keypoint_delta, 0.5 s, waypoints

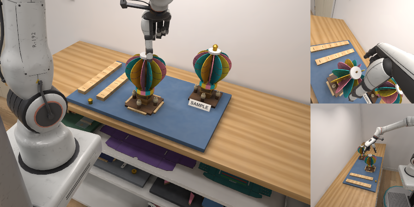R -2 469 1009, 0 100 0, -6 0 100, 100, tips 21 -16 175, 22 149 176, 9 62 105, -14 57 94, -30 55 85. Base. Camera 1613, 3 59 81, 100 -5 0

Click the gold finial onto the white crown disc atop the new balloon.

R482496505491497515509503473t500513501i500480502m500500499r500501499l500501499 B500500500
